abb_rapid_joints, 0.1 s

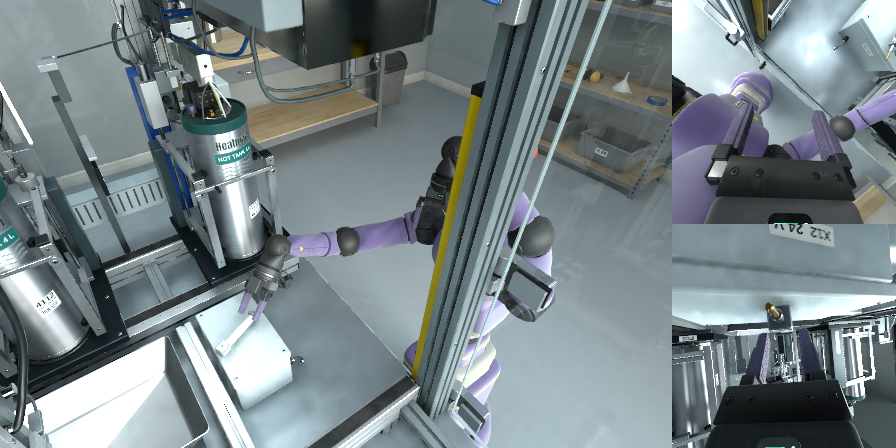R joints 81 32 -30 54 -118 70 -22, 598 -235 973, 70 32 -64, -41 91 0, 34. L joints 168 3 -83 76 135 -115 117, 214 -30 1199, 37 14 -92, 56 -82 10, 68. Torso joints 265. Camera 784 412 1798, -44 -63 -65, -82 58 -1
T_ROB_R: MoveAbsJ [81.0,32.1,-29.8,53.8,-118.3,69.7,-21.5], vmax, fine, tool0;
T_ROB_R: g_MoveTo 33.6;
T_ROB_L: MoveAbsJ [168.1,3.0,-83.1,76.0,135.0,-115.2,117.0], vmax, fine, tool0;
T_ROB_L: g_MoveTo 68.0;
Set_torso [264.7];

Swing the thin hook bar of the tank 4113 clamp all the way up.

T_ROB_R: MoveAbsJ [74.6,36.2,-21.9,67.1,-117.8,69.8,-15.9], vmax, fine, tool0;
T_ROB_L: MoveAbsJ [168.1,3.0,-83.1,75.9,134.9,-115.3,116.9], vmax, fine, tool0;
